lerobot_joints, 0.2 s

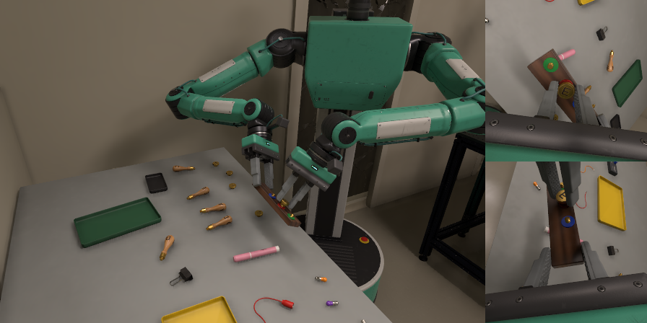R joints 39 58 -50 127 -149 65 2, 591 -247 154, 73 17 -66, 63 -55 55, 43. L joints 82 6 -90 77 -103 52 -105, 661 -181 158, 25 -52 -81, -4 -85 53, 24. Torso joints 667. Camera 1377 -167 642, -87 -15 -47, -17 99 0
{"right_j1.pos": 38.9, "right_j2.pos": 57.6, "right_j3.pos": -49.7, "right_j4.pos": 126.5, "right_j5.pos": -148.9, "right_j6.pos": 65.2, "right_j7.pos": 2.2, "right_grip.pos": 39, "left_j1.pos": 81.7, "left_j2.pos": 6.1, "left_j3.pos": -89.9, "left_j4.pos": 77.1, "left_j5.pos": -103.2, "left_j6.pos": 52.1, "left_j7.pos": -104.9, "left_grip.pos": 21, "t1.pos": 666.7}

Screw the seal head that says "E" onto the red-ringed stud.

{"right_j1.pos": 38.9, "right_j2.pos": 57.6, "right_j3.pos": -49.8, "right_j4.pos": 126.6, "right_j5.pos": -149.1, "right_j6.pos": 65.3, "right_j7.pos": 2.3, "right_grip.pos": 30, "left_j1.pos": 83.3, "left_j2.pos": 6.2, "left_j3.pos": -92.1, "left_j4.pos": 77.3, "left_j5.pos": -101.6, "left_j6.pos": 50.6, "left_j7.pos": -132.0, "left_grip.pos": 12, "t1.pos": 666.8}
